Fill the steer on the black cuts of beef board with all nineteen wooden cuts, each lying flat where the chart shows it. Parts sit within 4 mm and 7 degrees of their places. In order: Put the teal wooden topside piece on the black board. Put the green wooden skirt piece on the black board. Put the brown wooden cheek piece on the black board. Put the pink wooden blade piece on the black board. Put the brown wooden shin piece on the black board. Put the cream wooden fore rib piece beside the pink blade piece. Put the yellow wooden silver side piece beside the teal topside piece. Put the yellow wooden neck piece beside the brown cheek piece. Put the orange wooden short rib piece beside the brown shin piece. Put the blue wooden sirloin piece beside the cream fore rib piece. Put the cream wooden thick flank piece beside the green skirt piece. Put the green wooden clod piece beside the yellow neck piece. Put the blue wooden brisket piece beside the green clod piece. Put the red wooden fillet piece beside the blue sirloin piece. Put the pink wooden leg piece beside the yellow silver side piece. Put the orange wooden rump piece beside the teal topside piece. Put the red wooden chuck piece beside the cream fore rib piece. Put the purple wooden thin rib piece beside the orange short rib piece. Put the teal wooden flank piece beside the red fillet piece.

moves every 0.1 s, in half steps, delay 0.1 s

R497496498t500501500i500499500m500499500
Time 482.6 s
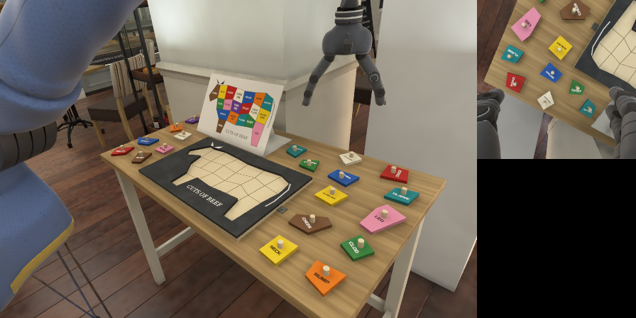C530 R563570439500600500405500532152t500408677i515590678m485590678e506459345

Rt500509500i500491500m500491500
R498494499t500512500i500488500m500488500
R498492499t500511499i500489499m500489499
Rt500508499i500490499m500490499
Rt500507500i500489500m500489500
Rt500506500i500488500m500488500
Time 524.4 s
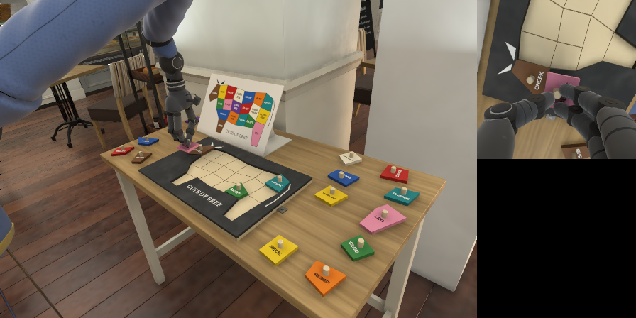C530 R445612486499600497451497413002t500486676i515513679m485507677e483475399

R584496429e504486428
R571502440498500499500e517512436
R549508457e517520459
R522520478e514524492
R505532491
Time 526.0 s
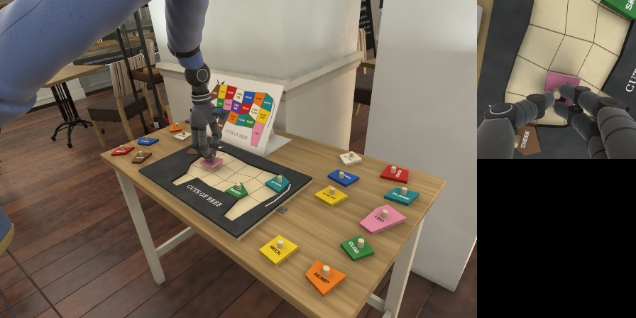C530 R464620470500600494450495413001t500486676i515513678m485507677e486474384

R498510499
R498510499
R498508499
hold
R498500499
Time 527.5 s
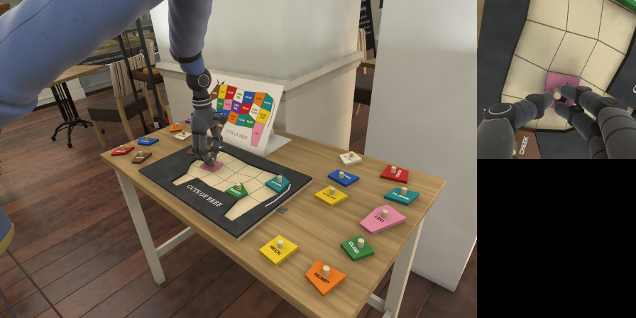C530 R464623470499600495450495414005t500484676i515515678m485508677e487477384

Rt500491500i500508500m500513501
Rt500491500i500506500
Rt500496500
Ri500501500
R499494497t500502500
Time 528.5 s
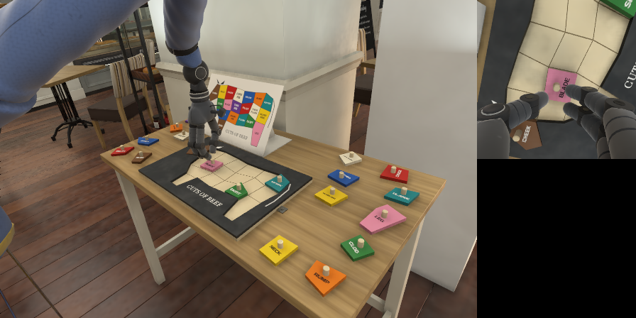C530 R463616471500600496451496413023t500477676i515522678m485522678e486474383

R414476530502478501500
R400492538502474501500e491502565
R392496540502472501500e484498577
R388498540502472501500e478494583
R388498540503472502500e470490585
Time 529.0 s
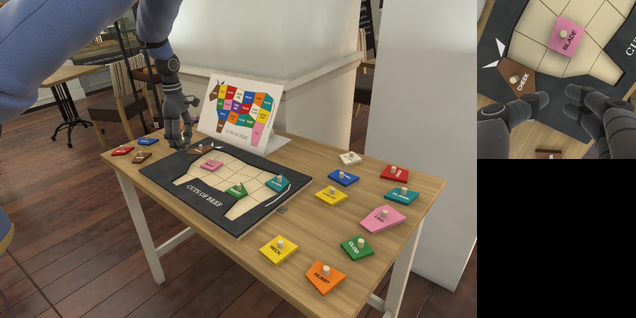C530 R439611480501600496471497404023t500477676i515522678m485522678e482471396

R390496539503472502500e466484584
R390496539503470502500e459482585
R389496541505470503500e450482584
R389498541505472503500
R395498539502474504500
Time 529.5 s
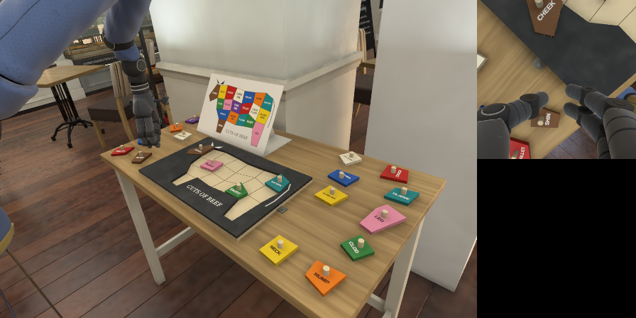C530 R408612492502600499499499400023t500477676i515522678m485522678e465462425

R404504536502474504500
R428522527502480504500
R453538516501488503500
R478538505502494501500
R493524500
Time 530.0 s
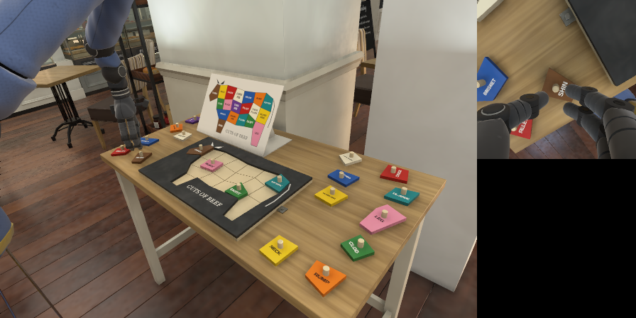C530 R392618498501600499513499401023t500477676i515522678m485522678e454461440

R499510497
hold
hold
hold
R498502499t500504500i500494500m500494500
R498510499
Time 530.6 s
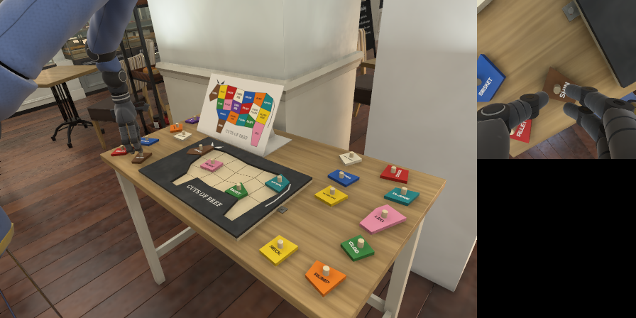C530 R391620498500600500514500401022t500477676i515522678m485522678e454463443

R498516499t500504501i500494500m500494500
R498518499t500504500i500494499m500494499
R498514499t500505500i500494500m500494500
R498510499t500506500i500495500m500495500
Rt500505500i500495500m500495500
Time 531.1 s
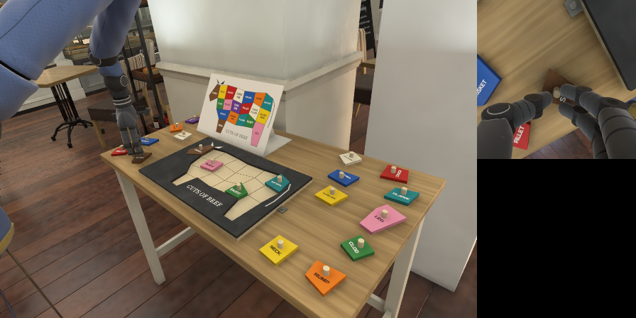C530 R391624498500600500514500401008t500483677i515514678m485513678e454465446

Rt500501499i500498499m500499499
Rt500503498i500496498m500498499
hold
Rt500505498m500498499
Ri500496499
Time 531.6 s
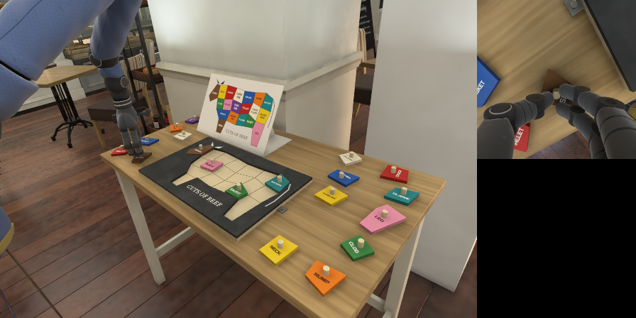C530 R391625498500600500514500401003t500485676i515513678m485509677e454466446

R498490496t500504499
R498480496
R498468499
R498460499i500494498
R498462499
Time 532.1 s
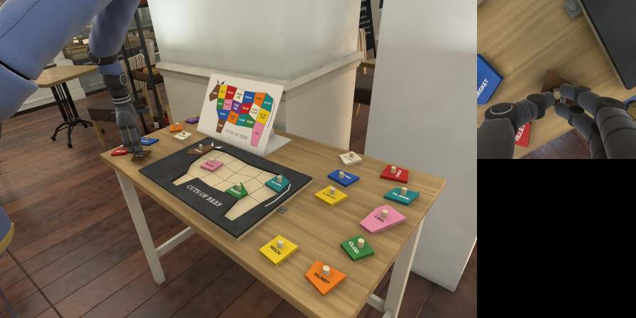C530 R391622498500600500514500401002t500486676i515513679m485508677e454464444

R498472496
hold
R498494499
hold
hold
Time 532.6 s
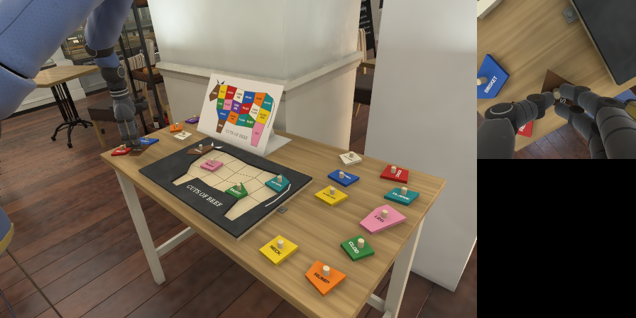C530 R391617498500600500514500401002t500486677i515513679m485508677e454461441

R504490493500502500500
R515484483500506500500
R536476463500514500500
R556472445498522499500
R575478429498528499500
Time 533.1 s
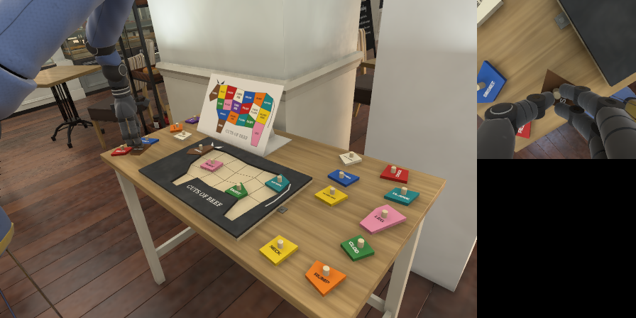C530 R395614495500600500509500400002t500486677i515513679m485508677e458461435

R585488420497532498500
R584494422495532497500
R578496428493528496500
R574498430493528496500e530502418
R574498430493528496500e489452428
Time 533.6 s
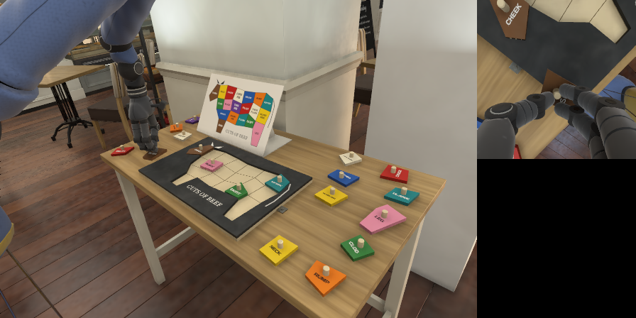C530 R418611475500600497481497402002t500486677i515513679m485508677e478467404

R577494430495530497500e459418431
R579494426495530497500e475438422
R580496425497530498500e499478413
R569502436497524498500
R550508455498518499500
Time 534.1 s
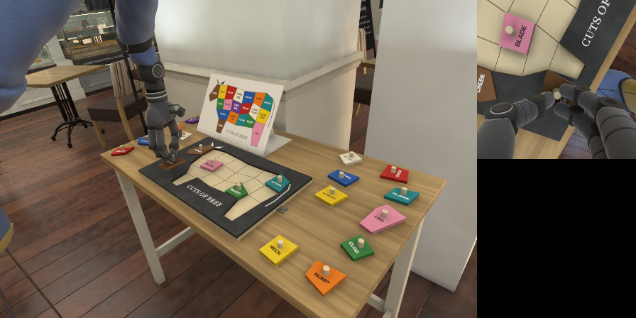C530 R436611458500600493458494410002t500486677i515513679m485508677e473455386

R523520477
R506532490
R499530497
R498520499
hold
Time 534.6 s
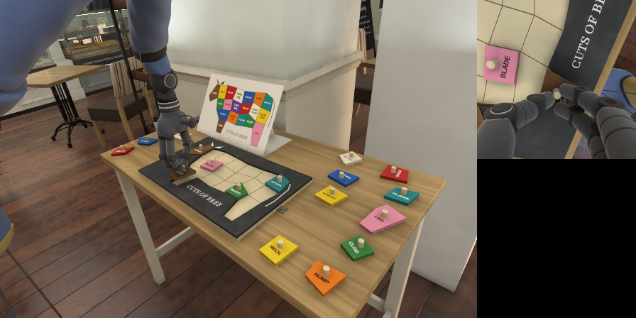C530 R443618452499600493451493413002t500486677i515513679m485508677e476459382

hold
R498496499
R498498499
hold
hold
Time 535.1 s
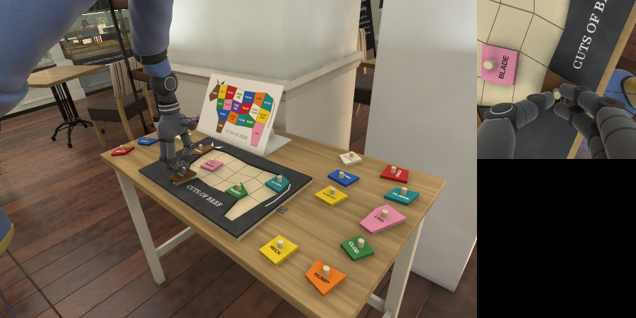C530 R443619452500600493451493413002t500486677i515513679m485508677e477460383

R498500499501502498500
R498504499
R498510499501502498500
R498512499
R498510496
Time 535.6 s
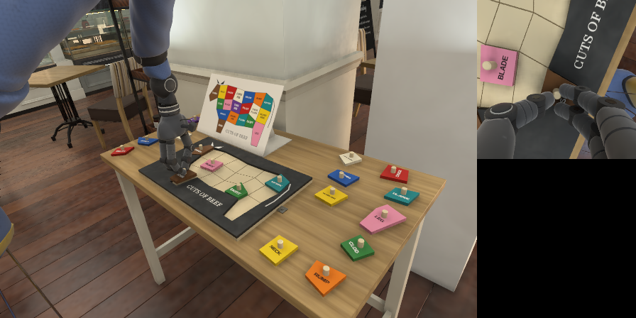C530 R443620452500600493449494414002t500486677i515513679m485508677e478461384

R498506496
R497504498
hold
R498500499
hold
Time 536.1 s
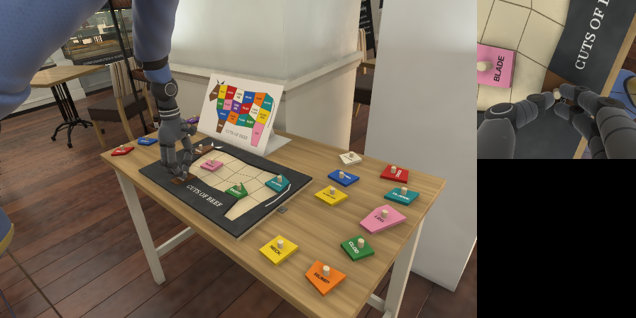C530 R443623452501600493449494414002t500486677i515513679m485508677e479463385

hold
Rt500502499i500495498
Rt500501500i500498499
Rt500499500i500501500m500501500
Rt500498500i500502500m500503500
Rt500496500i500503500m500504500
Rt500495500i500504500m500505500
Rt500490500i500508500m500511501
Rt500489500m500510501
Rt500490500i500504499m500508501
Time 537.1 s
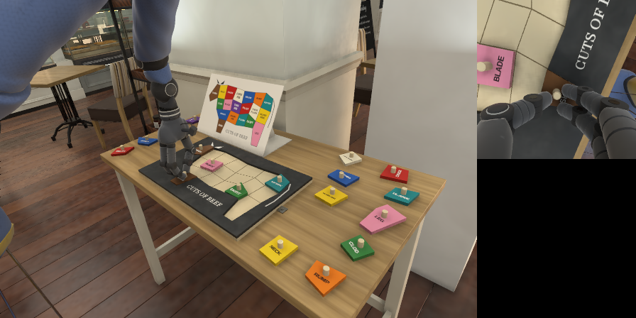C530 R443623452501600493449495414013t500481676i515518679m485514677e479463385

hold
R498494499t500497501
R498482499t500503500
R497468501t500505500
R495450513e482472491
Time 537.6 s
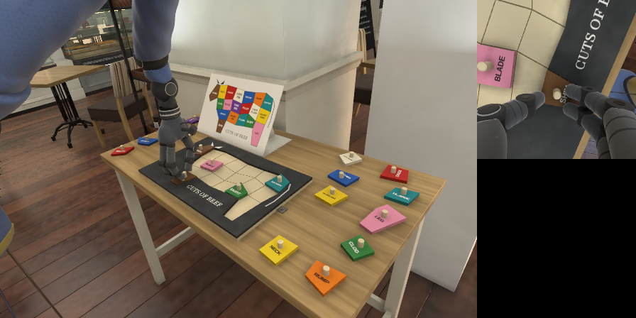C530 R443622452501600493449494414028t500472677i515522678m485521678e478462384

R491442530e479470504
R486454559e487488534
R482476585500502500500e496508565
R479492604502502501500e495518586
R477498612e491518593
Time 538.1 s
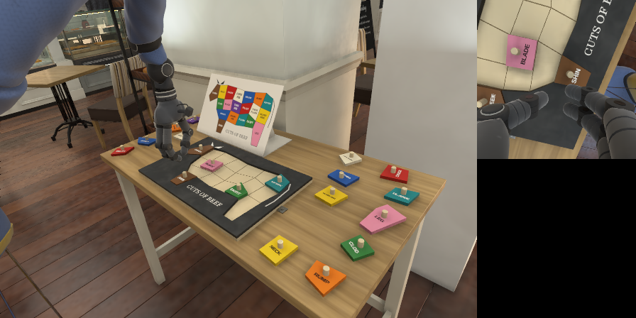C530 R441611464501600493449495414023t500476676i515522678m485522678e474457390

R475498611504500500500e487518592
R475496611e483514587
R475494611506502501500e476512586
R475496611506502501500e471510583
R477496612507502500500
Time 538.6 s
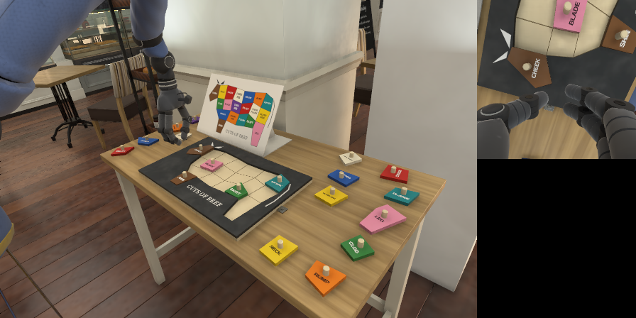C530 R435612493500600495448496415023t500476676i515522678m485522678e468459415

R477496612507502500500
R477496612
R478496610506500501500
R477498608e482540573
R479502597e487546569
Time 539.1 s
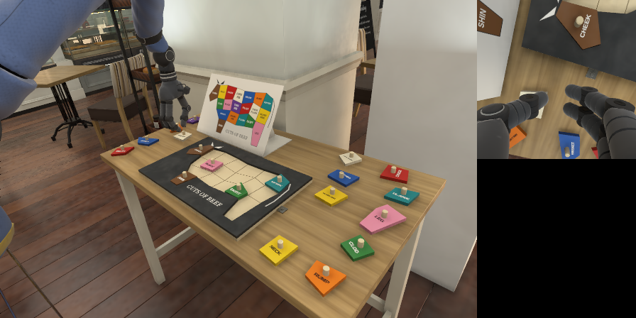C530 R429612523500600498447498415023t500476676i515522678m485522678e457461438

R487522572504502500500
R491538546
R495536520
R497522505
R498508499
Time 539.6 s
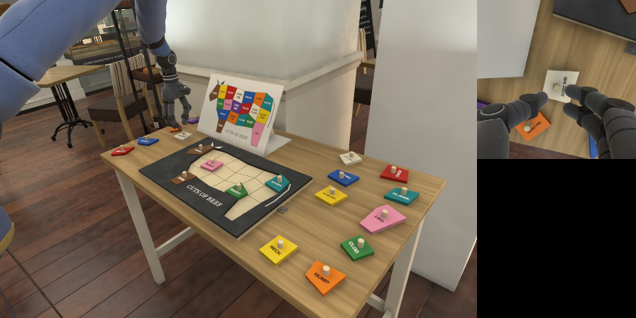C530 R426619541500600499446499416023t500476676i515522678m485522678e453470452

hold
R499498497
hold
R499498497t500503500i500496500m500496500
R499502497t500504500
R500508496t500504500i500496500m500496500
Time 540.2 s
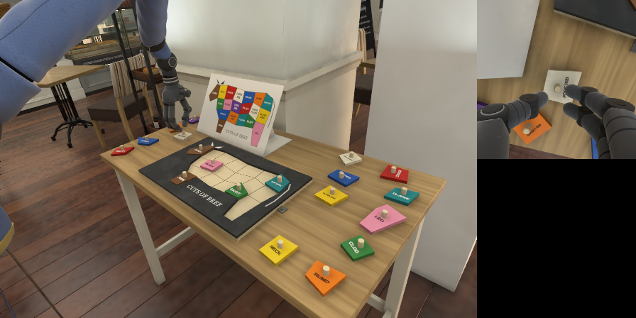C530 R426620541500600500446500416020t500477676i515521678m485520678e453471452

R500516496t500504500i500495500m500496500
R499518497t500504500m500496500
R499516497t500504500i500495500m500496500
R497510498t500504500i500495500m500496500
Rt500504500i500495500m500496500
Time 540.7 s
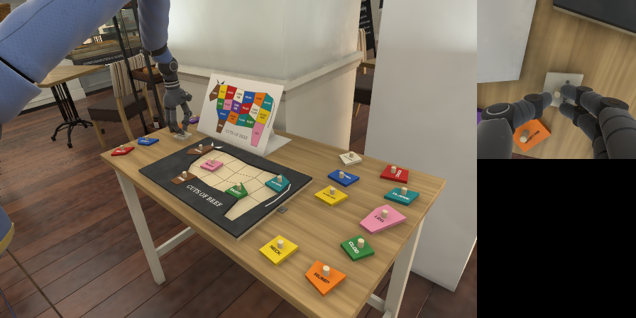C530 R426625540500600500446500416009t500483676i515515678m485515678e453473453

Rt500499500i500501500m500495500
Ri500501500m500495500
Rm500495500
Rt500504499i500496499m500500499
R499496497
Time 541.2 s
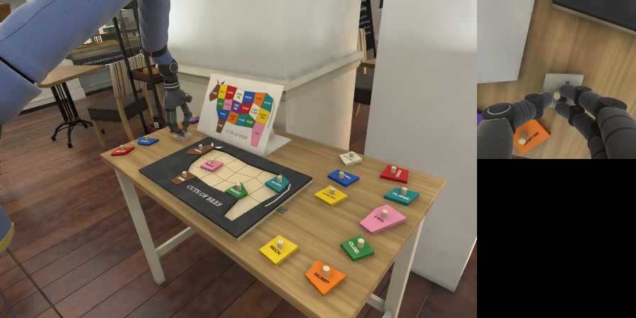C530 R426625540500600500446500416005t500483676i515514678m485508678e453473454

R499488497
R499480497
R498468499
R498460499i500496498
R498462499
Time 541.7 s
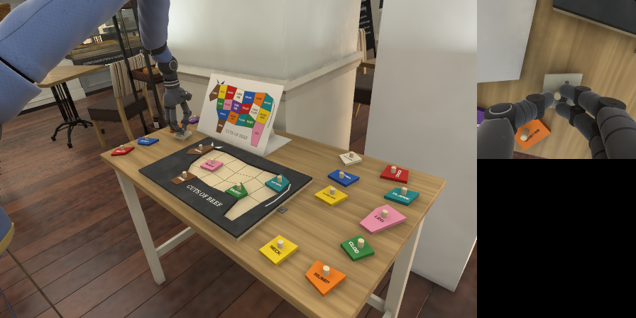C530 R426621540500600500446500416004t500485676i515513678m485509677e453470451

R498470496
R497482498
hold
hold
hold
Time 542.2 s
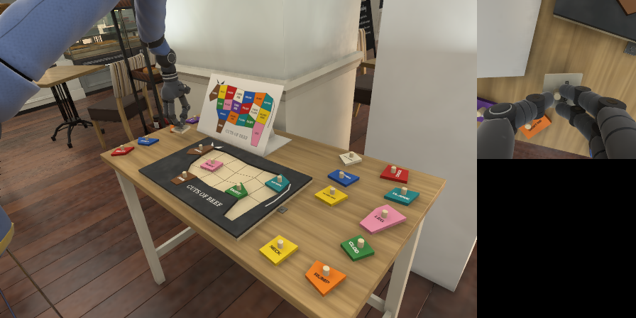C530 R426617540500600500446500416004t500485676i515513678m485509677e453469450

R505490491
R511482481
R529474459500504500500
R548470440500506500500
R566478421500508500500
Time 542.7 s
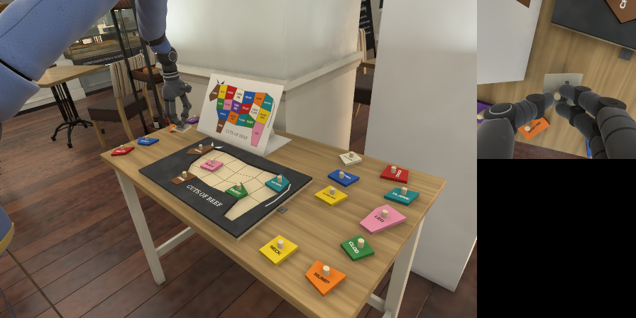C530 R429614537500600500446500416004t500485676i515513678m485509677e456467445

R572486410498508499500
R578494405498510499500t500503499i500496499m500499500
R577496406497510501500
R575498405497508501500
R573496409498508499500e525490424
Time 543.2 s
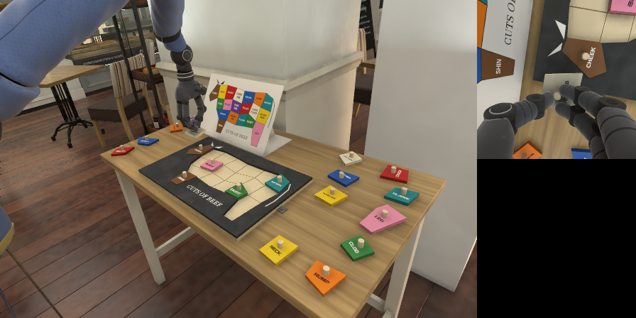C530 R450611512499600500439499421003t500486676i515513678m485509677e475470415

R573496409497508498500i500495498e511476427
R572492410497508498500e513484424
R574496407497508501500e522498417
R578496405497510501500
R577498406498510499500
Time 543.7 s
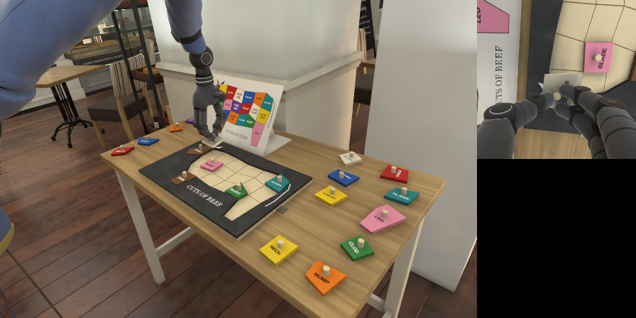C530 R468611491498600500434498425003t500486676i515513678m485509677e479466397

R572498410498508499500
R558498427498506499500
R542502446498504499500
R523518469
R511534486499502497500
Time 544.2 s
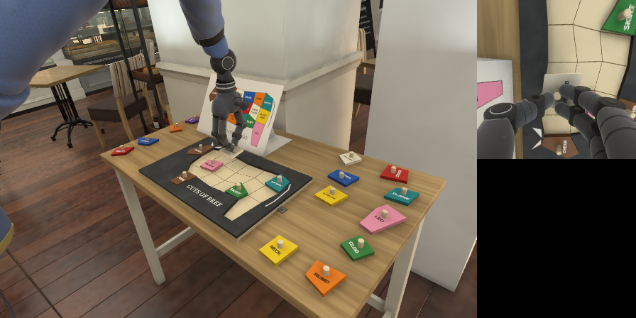C530 R484612471497600499429498430003t500486676i515513678m485509677e480464378

R502534497
R499522497
R497508498
hold
hold
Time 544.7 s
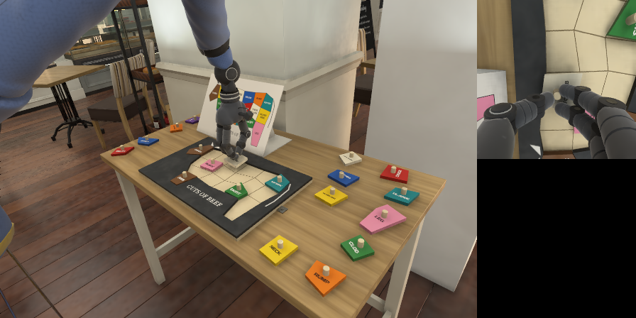C530 R486619469498600499428498430003t500486676i515513678m485509677e483468379

hold
hold
hold
R498500499497502501500
R498504499495502501500
R497508501496502502500
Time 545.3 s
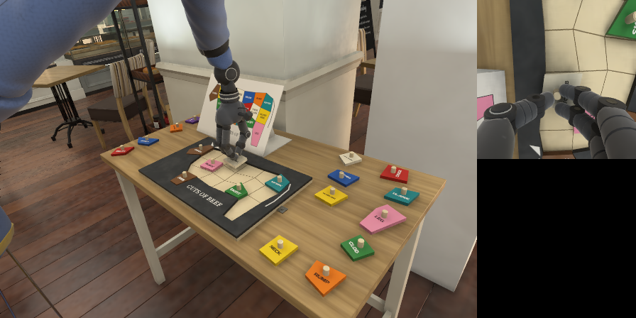C530 R486620469498600498428497431003t500486676i515513678m485509677e483468380

R498510499e505512515
R499510497
R499508497
hold
R498500499
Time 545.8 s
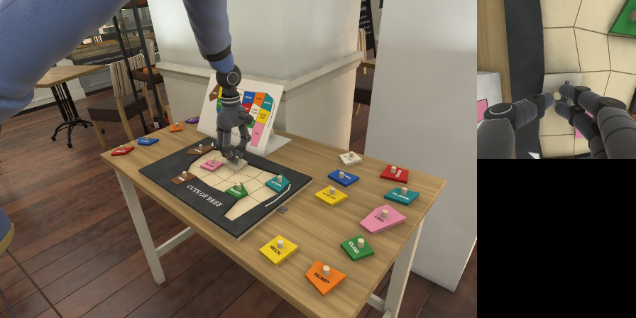C530 R486623469497600496427495431003t500486676i515513678m485509677e483470383

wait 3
Rt500501499i500498499
Rt500501500i500499500
Rt500498500i500502500m500502500
Rt500497500i500503500m500503500
Rt500496500i500504500m500505500
Rt500493500i500508500m500510501
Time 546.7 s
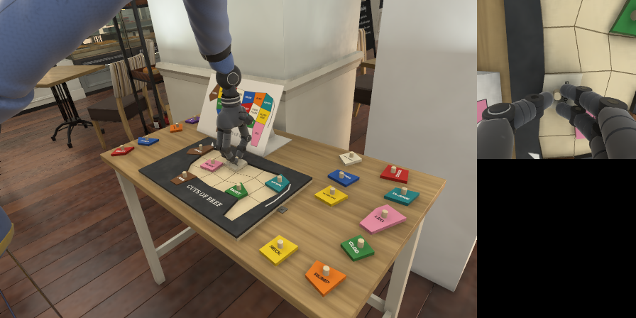C530 R486623469497600497427495431007t500483676i515515678m485510677e484470383

Ri500506500m500510501
Rm500508501
hold
hold
R498490499m500501500
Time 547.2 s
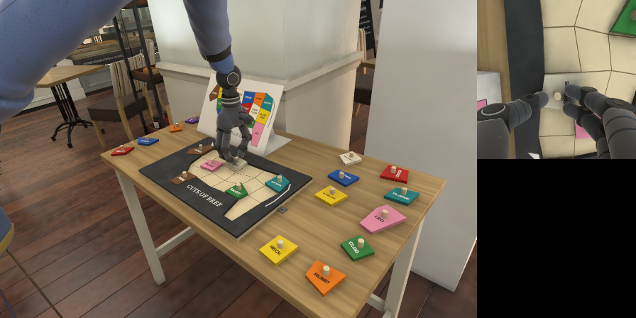C530 R486623469497600497427495431022t500477676i515522678m485521678e484470383

R498476499
R505458491500504500500
R517440482500510500500
R540444468500522500500
R568464450500536500500
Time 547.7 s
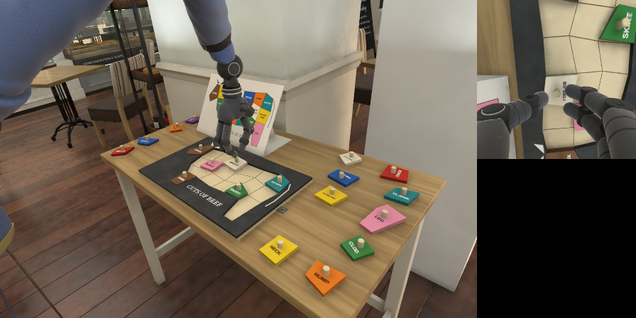C530 R489614468497600497424496435022t500477676i515522678m485522678e481465379

R588484434500546500500
R600494427501550498500
R601496425502552497500
R601496425500554496500
R601494425500554496500
